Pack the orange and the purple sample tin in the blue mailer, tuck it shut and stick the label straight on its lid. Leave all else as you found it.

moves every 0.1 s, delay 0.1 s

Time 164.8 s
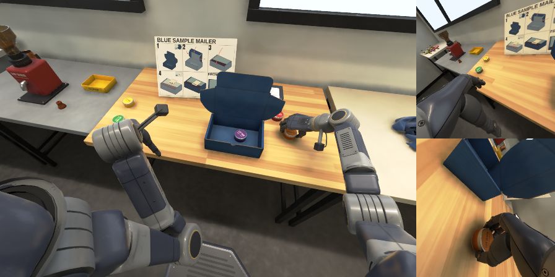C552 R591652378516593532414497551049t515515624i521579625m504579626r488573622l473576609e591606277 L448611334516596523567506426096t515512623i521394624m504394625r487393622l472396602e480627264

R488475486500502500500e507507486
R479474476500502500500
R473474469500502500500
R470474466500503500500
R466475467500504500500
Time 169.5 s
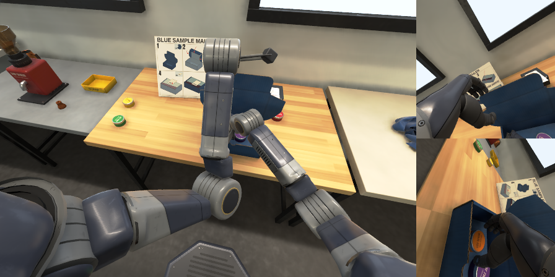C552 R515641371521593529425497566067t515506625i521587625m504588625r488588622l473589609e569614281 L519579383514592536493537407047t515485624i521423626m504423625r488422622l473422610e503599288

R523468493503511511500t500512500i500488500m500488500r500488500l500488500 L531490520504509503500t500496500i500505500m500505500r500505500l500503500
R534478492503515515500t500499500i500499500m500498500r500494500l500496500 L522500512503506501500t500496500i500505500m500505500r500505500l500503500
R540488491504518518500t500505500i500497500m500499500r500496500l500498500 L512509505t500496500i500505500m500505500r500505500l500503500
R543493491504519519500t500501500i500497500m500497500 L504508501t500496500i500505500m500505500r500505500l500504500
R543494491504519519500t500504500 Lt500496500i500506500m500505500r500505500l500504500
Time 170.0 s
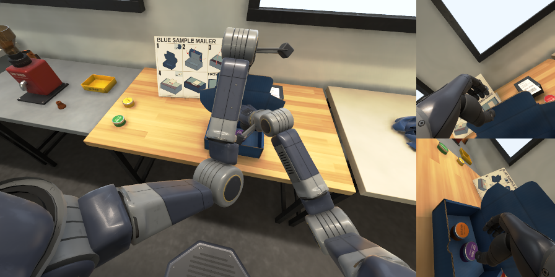C552 R533630367502595531451474583046t515516625i521576625m504578626r488576621l473578609e574622267 L530579390515591538484540410033t515479624i521431626m504430625r488430622l473427610e503595291

R542493492504519519500t500504500i500498500m500498500r500499500 Lt500496500i500506500m500505500r500505500l500504500
R542494491504520519500t501512498i500494499m500497499 L499500499t500496500i500506500m500505500r500505500l500505500
R543494491504520519500t500503500i500498500m500498500 Lt500496500i500506500m500505500r500505500l500505500
R543494491504519519500t500498500i500501500m500499500 Lt500495500i500506500m500505500r500505500l500506500
R542494491504519519500m500501500 Lt499495500i500506500m500505500r500505500l500506500
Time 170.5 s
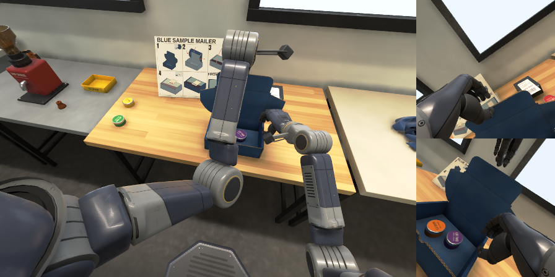C552 R556627364481589541497457590036t515522624i521573625m504573625r488575621l473577609e570630251 L530579390515591538484540410018t516473624i521441626m504438625r488438622l472435610e503596291

R540494492505519519500m500501500 Lt499495500i500506500m500505500r500505500l500506500
R538494496505519519500 Lt500495500i500506500m500505500r500505500l500506500
R535494501504519519500 Lt500495500i500506500m500505500r500505500l500506500
R530495507504519519500 Lt500495500m500505500r500505500l500506500
R525495514504519519500 Lt500495500m500505500r500505500
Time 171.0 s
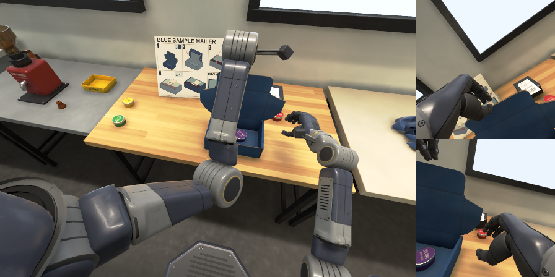C552 R576623364468575558545458579040t515519624i521574625m504574625r488575621l473577609e566632246 L530579390515591538484540410002t515465624i521449626m504446626r488446622l472444610e503596292

R520494522504519519500 Lt500495500
R516493528504519519500 Lt500495500
R511494533504519519500 Lt500494500
R506495536504517517500 Lt501491497i500503499m500502499
R501495530503513513500 Lt501496498i500501499m500501499
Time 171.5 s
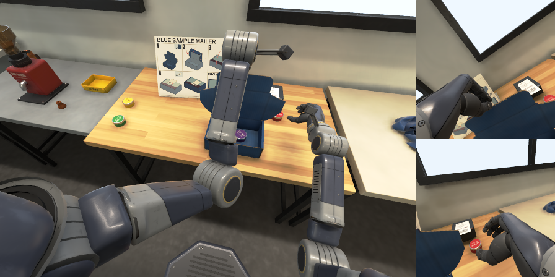C552 R584620379466560572578475557040t515519624i521574625m504574625r488575621l473577609e566630254 L530579390515591538484540410000t515461625i521450625m504450626r488449622l472447610e503596291

R499496520502509508500
R499497510502505504500 Lt501495499i500502499
hold
hold
Lt501496498i500499500
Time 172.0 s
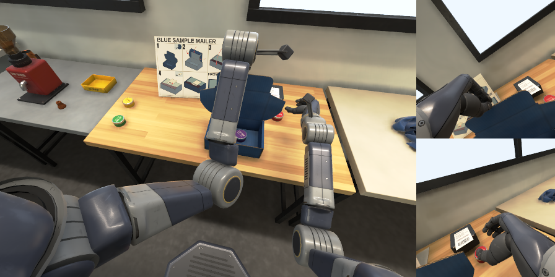C552 R584619387468554578586482547040t515519624i521574625m504574625r488575621l473577609e565627263 L530579389515591538484540410000t515461625i521452625m504450625r488449622l472447610e503596291

Lt500497498
hold
L498499499t501495498
R498500499
hold
L499499498t501495499
hold
